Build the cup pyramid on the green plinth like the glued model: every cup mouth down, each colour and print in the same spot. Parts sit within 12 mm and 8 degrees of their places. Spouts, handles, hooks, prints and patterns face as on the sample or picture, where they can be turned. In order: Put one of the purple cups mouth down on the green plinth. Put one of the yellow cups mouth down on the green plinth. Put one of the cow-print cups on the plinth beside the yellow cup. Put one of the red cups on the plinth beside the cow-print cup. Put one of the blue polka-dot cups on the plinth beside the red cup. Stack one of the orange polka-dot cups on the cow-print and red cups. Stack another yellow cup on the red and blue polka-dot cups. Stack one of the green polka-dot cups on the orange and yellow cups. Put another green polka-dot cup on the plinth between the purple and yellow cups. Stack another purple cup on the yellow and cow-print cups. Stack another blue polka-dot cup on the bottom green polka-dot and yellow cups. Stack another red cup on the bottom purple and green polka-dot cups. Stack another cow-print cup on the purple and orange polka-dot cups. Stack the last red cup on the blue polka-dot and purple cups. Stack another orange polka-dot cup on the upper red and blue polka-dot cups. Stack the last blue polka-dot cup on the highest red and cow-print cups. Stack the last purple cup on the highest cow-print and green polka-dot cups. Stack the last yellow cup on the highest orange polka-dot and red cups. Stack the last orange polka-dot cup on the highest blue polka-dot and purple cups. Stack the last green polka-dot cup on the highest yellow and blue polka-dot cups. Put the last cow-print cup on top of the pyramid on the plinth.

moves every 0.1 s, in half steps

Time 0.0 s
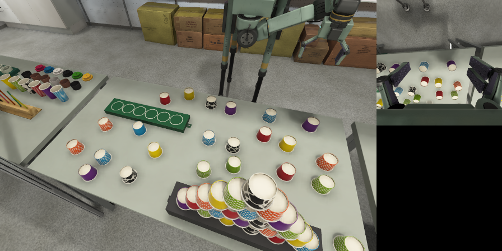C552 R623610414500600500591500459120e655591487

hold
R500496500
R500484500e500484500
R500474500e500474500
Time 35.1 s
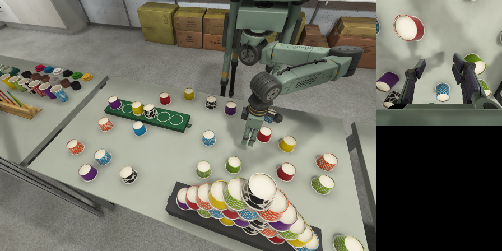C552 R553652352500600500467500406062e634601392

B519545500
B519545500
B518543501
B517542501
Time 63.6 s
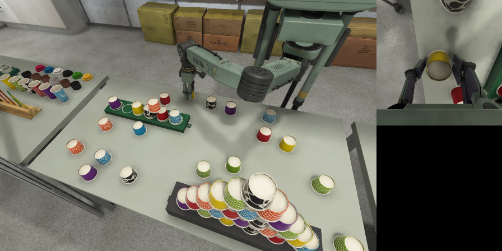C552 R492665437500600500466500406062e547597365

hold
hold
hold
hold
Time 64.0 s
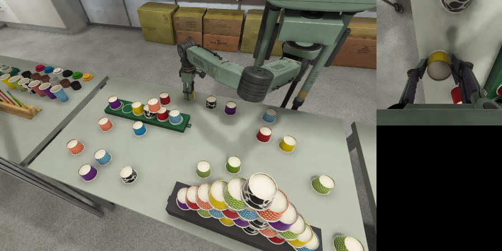C552 R492665437500600500466500406054e547597365

hold
R500496500
R500488500
R494476491
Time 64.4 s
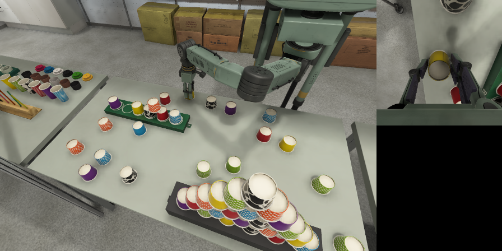C552 R492664437500600500466500406051e547597365

R484464476
R471456455
R463450439e516484491
R454448428e518484491
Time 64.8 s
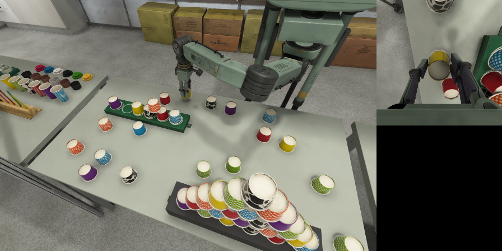C552 R487655429500600500466500406050e550595364

R452448422e513484495
R449454417e509492494
R447456411e506494498
R448468413
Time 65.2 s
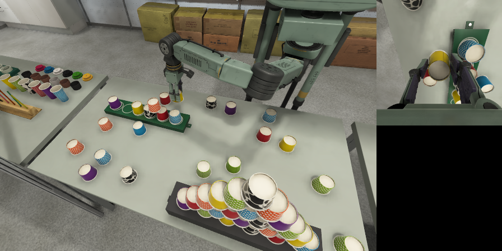C552 R477645412500600501466501406050e552593362

R453478420
R458490428e494504502
R467500440e494502502
R479506459
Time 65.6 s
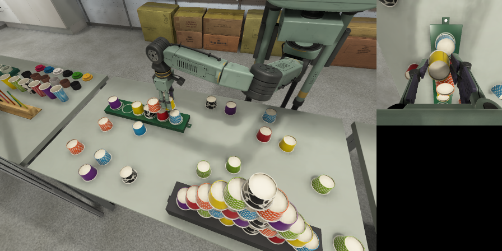C552 R468642397500600501466501406050e551594363

R490510480
hold
hold
hold
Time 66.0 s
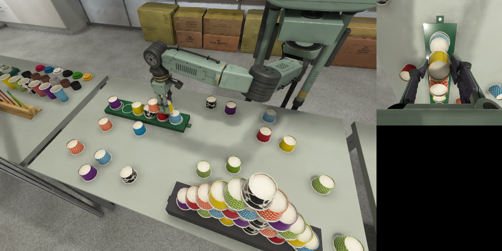C552 R467644394500600500466500406050e551595363

hold
R500510500
R500520500
R500520500
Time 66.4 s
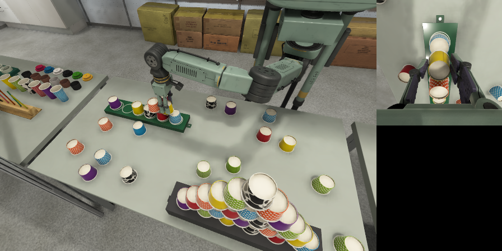C552 R467646394500600500466500406050e551596362

R500512500500500500511
hold
hold
R500500500
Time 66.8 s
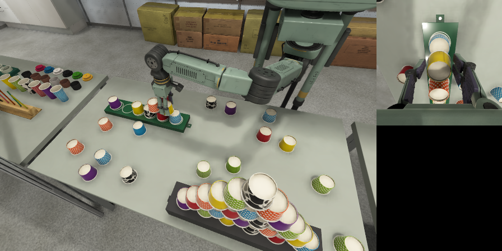C552 R467647394500600500466500406061e551596362

R500496500
R500478500
R504456499
R518452491e516472498
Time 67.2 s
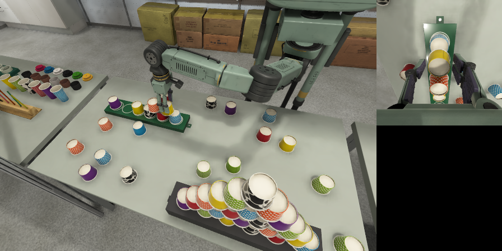C552 R467641394500600500466500406061e551595362

R535460480e534474482
R555474465e551480467
R569484457e566490454
R581494450e579494449
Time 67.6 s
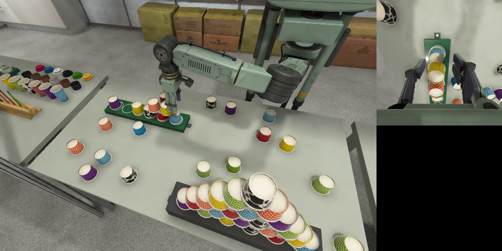C552 R479637387499600500466500406061e561591356

R591498447e589496447
R595506442e597498451
R597510442e601504455
R602512438e604512458
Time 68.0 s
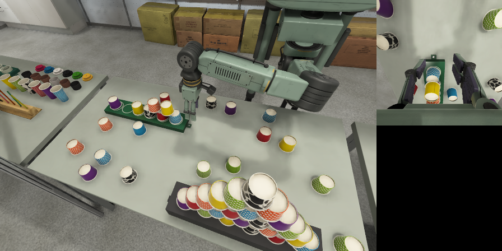C552 R499638375499600500466500406061e581590346

R602512438e606516464
R600514438e607514472
R598516439e607516481
R600518438e609520487
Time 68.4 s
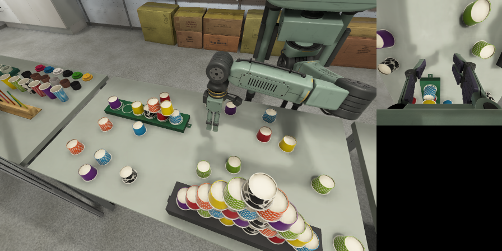C552 R517640364499600500466500406061e604593340

R599518441e607526492
R602516438e608524500
R598516439e604524508
R598516439e600526514
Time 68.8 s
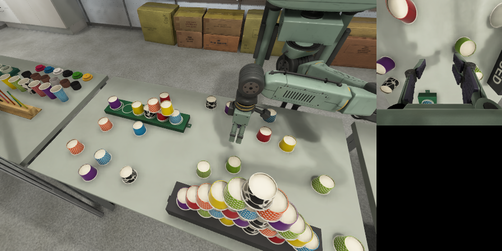C552 R540644350499600500466500406061e626599340

R599518441e598530519
R599516441e599508532
R597516442e594490542
R600514438e591496545
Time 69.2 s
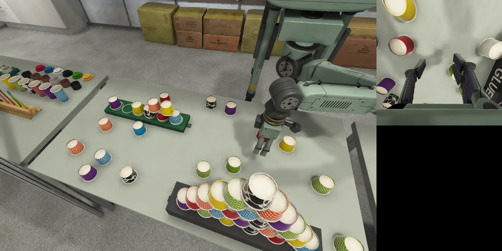C552 R561647338499600500466500406061e647601346

R598516439e581516541
R598516439e574528539
R598516439e568524542
R601516440
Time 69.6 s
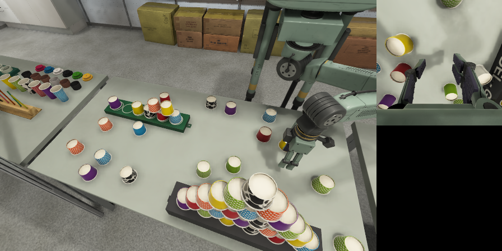C552 R581651326499600501466500406061e664606355

R601514440e555502547
R597516442e547484548
R592512444e538488541
R582512448e528506527
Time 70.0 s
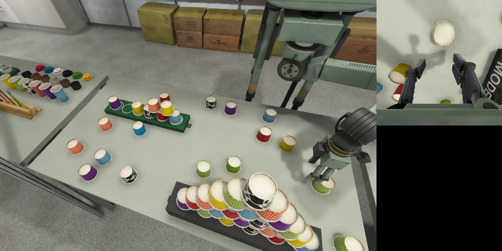C552 R601653314499600501466500406061e674606364

R578514452e524514523
R562514462e517512517
R546512471
R524508484
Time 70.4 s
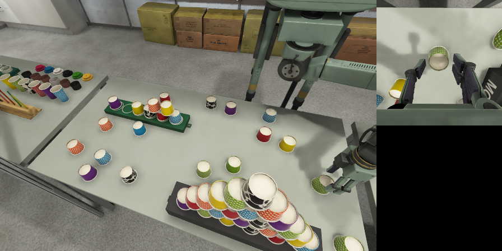C552 R613656307499600501466500406061e678608368

R507506495
hold
R498502501
hold
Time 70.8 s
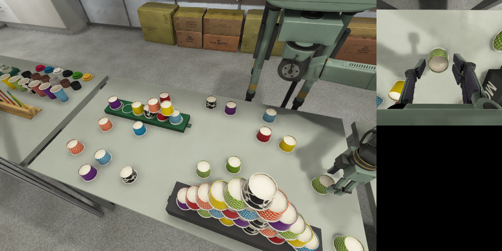C552 R613657306500600500466500406061e678609368

hold
R498508501
R497518503
R497528503
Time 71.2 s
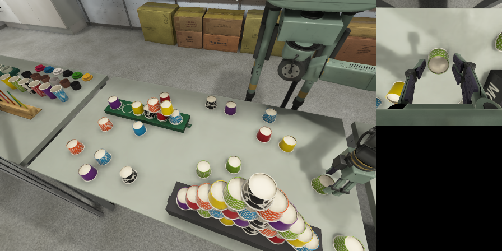C552 R613659307500600500466500406061e678610368

R499530503
R500526500
R500520500
R500514500
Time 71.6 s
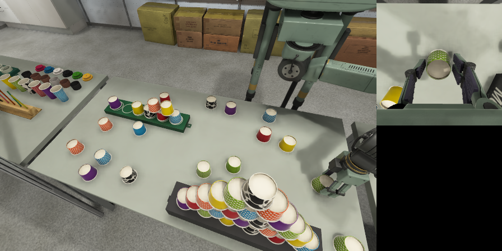C552 R613664307500600500466500406061e679613368

R500508500
R500504500
hold
R500500500499500498489
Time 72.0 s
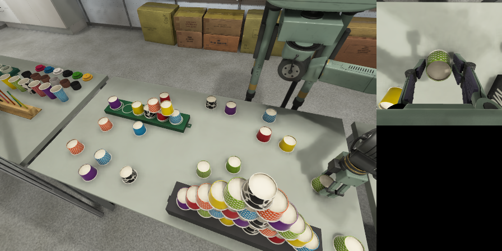C552 R613665307500600500466500406061e679614368

hold
hold
hold
R500498500
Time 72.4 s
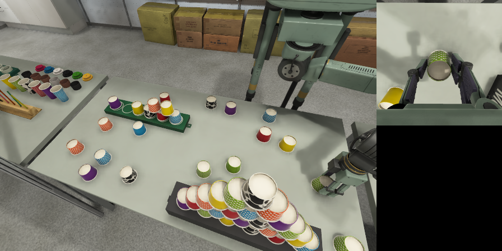C552 R613665307501600500466500406053e679614368

R500492500e501490502
R496482501e498482501
R481476512500500500490
R458474525
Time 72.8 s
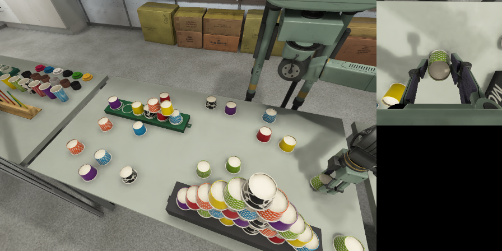C552 R611662308500600500466500406051e678611367

R432472540
R414470549500500500504e473476474
R406472557e464472469
R403474558501500502505e455474464
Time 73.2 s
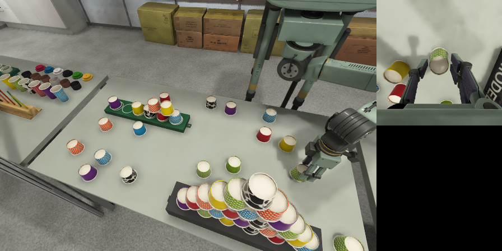C552 R593656319501600500466500406054e672606362

R401476559e450476462
R399476560e441472459
R397476561e434472458
R401478559e427472458
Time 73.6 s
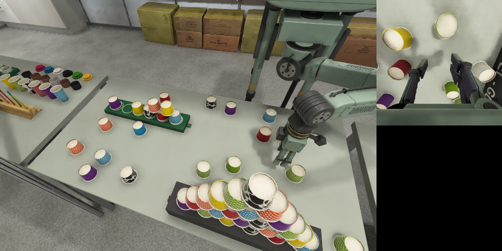C552 R572651331500600500466500406052e661601354

R399478560e422472460
R401478559e414470463
R403480558e412472468
R399478560e405470471
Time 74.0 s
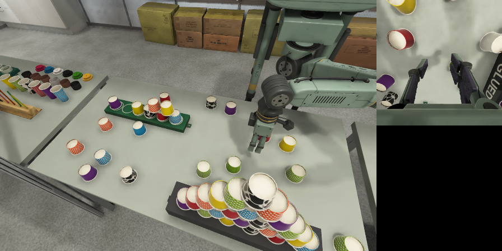C552 R554647342500600500466500406052e643594346

R401480559e402474477
R400478557e398474483
R399478560e391492481
R401478559e389510482
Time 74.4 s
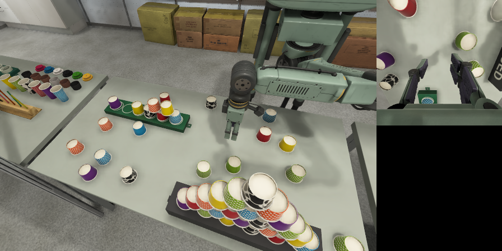C552 R531642355500600500466500406052e622590342

R399478560e387504491
R399480560e388486506
R401478559e390480516
R401478559e393482523
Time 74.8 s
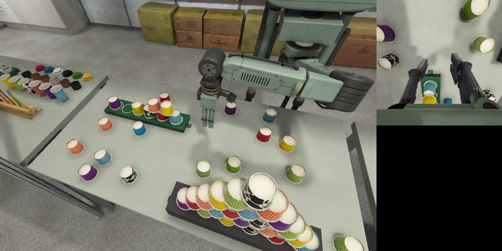C552 R510637368501600500466500406052e599588342

R400480557e393486530
R400482557e396488535
R401482559e396494542
R401482559e397496550
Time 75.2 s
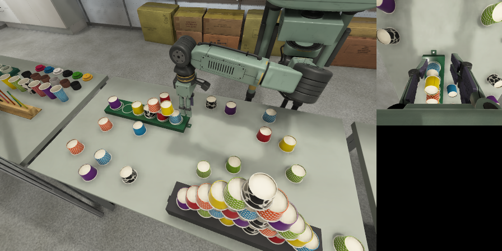C552 R489633380501600500466500406052e576586350

R401486559e400498557
R399488560e400500564
R400492557e405506568
R409496552e413512569
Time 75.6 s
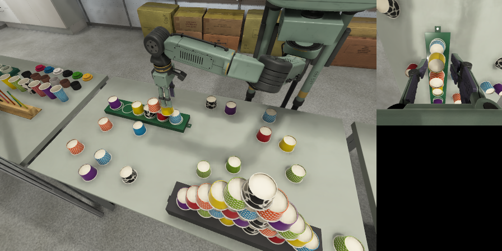C552 R471631390501600500466500406052e555586363

R423502544e430514562
R442506532e451510550
R469508514
R489508504
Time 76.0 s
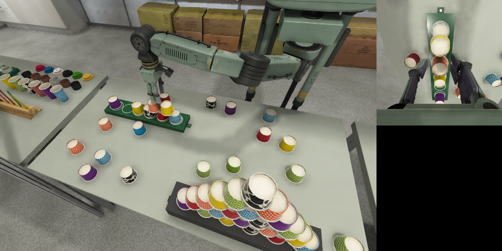C552 R459632398500600500466500406052e544588374

hold
hold
hold
R521504487500500500510
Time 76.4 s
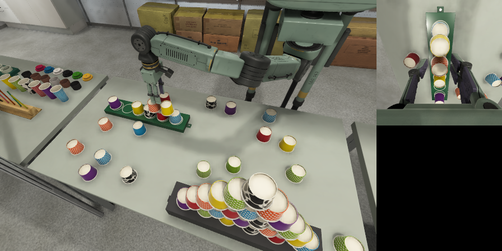C552 R459632398500600500466500406052e544589373

R545508473
R570512455e566492435
R587514448e583490428
R596516444e592492429
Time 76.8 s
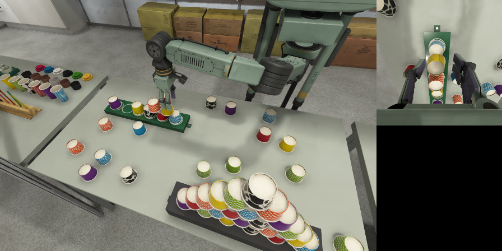C552 R474635389499600500466499406062e556587361

R601516440e597500431
R603518439e602502438
R599518441e600504449
R599516441e603504457
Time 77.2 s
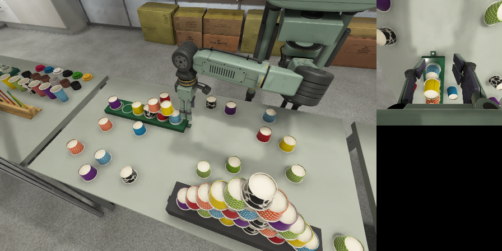C552 R495639377499600499466499406062e577587349

R603516439e605508462
R601516440e606512468
R605518439e610516473
R601518440e609516482
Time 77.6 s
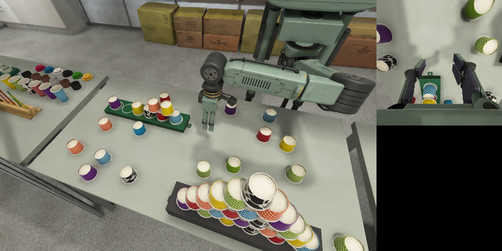C552 R513642366499600500466499406062e600590342

R601518440e608518489
R599518441e606522496
R599516441e607522503
R603516439e608524511
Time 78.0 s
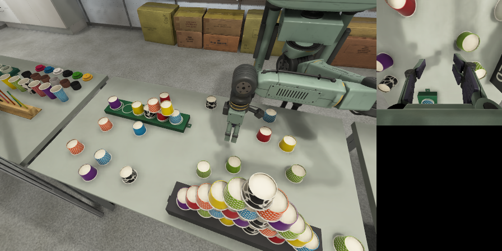C552 R534645354499600500466500406062e623594341

R603516439e604526517
R601518440e601530522
R599518441e595526529
R599518441e591528533
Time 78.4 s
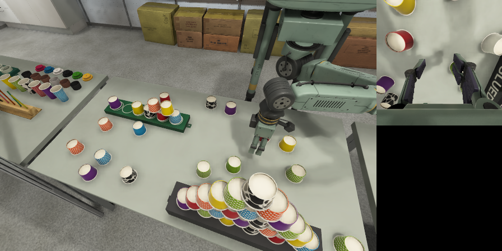C552 R558649340499600500466500406062e645600345

R600516443e584524538
R601516440e578526540
R603518439e575526543
R596520444e564526541
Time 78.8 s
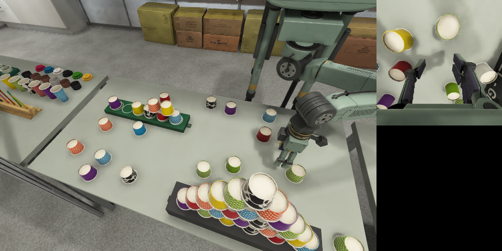C552 R578653328499600500466500406062e662606353

R591520447e554524539
R575516455e540518531
R558514466e526512522
R527510483
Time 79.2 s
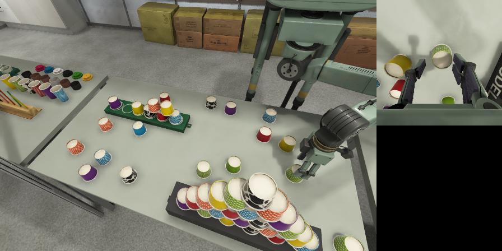C552 R592656320499600500466500406062e671610360

R509508494
hold
R498502501
hold
hold
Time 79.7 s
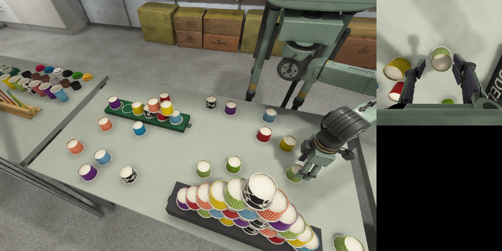C552 R593657320500600500466500406062e672611361

R500508494
R498518490
R499528492
R500530496
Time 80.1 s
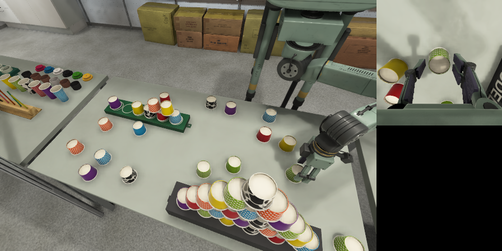C552 R592660318500600500466500406062e671612360

R501528497
R499520498
R500514500
R501508502
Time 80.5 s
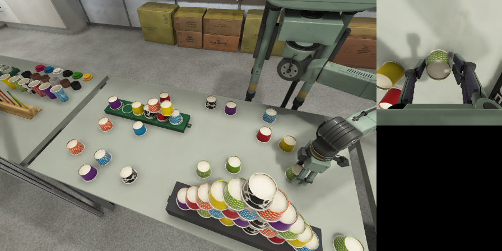C552 R593664318500600500466500406062e672615360

hold
R500500500
R499500498500500500488
hold
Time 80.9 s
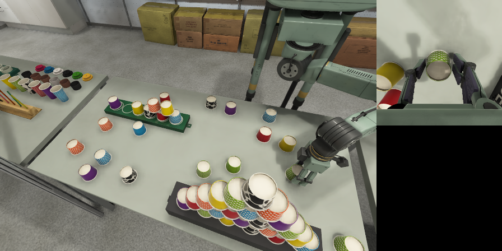C552 R593665318500600500466500406062e672615360

R500500500
hold
hold
hold
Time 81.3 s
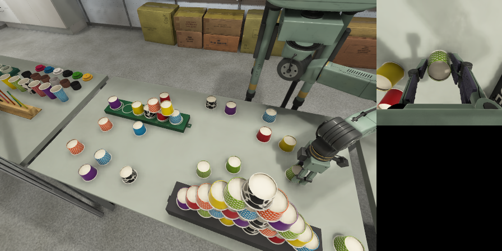C552 R593665318500600500466500406053e672615360

hold
R500492500
R496484501
R482476509e491478495
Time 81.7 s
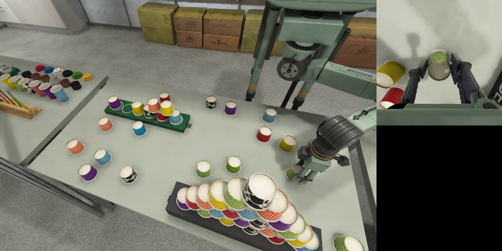C552 R592663318500600500466500406051e672615360

R465474520
R448472532
R434472539
R422472546e452476465
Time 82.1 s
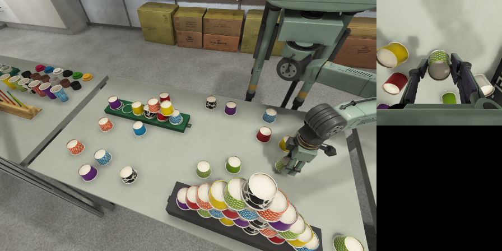C552 R581657325500600500466500406051e666610356

R413472552e439472462
R408472556e431468461
R403472558e422470460
R401472559e416470462
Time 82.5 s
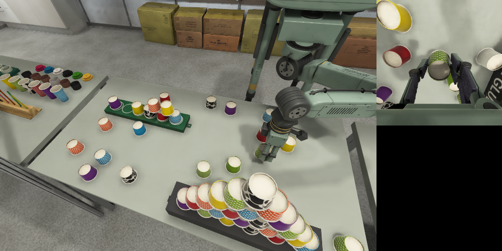C552 R561651336500600500466500406051e652604348

R403474558e409470467
R401474559e403466472
R401474559e400468477
R401474559e398470483
